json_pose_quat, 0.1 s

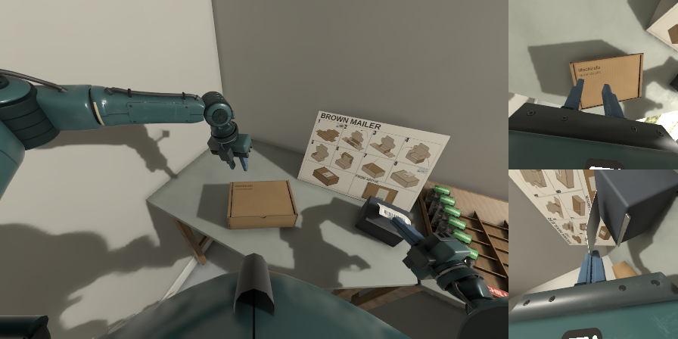R 352 -393 138, 98 13 -17, -19 14 -97, 0. L 518 48 199, 18 -18 -97, -30 -95 12, 35. Base. Head 0 43. Camera 112 0 561, 73 0 -68, 0 -100 0
{"right": {"position": [0.352, -0.393, 0.138], "rotation": [0.517, -0.533, 0.549, -0.383], "gripper": 0.000}, "left": {"position": [0.518, 0.048, 0.199], "rotation": [0.076, 0.981, -0.145, 0.101], "gripper": 0.035}, "base": [0.000, 0.000, 0.000], "head": [-0.001, 0.750]}

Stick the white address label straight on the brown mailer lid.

{"right": {"position": [0.353, -0.394, 0.148], "rotation": [0.518, -0.533, 0.548, -0.383]}}
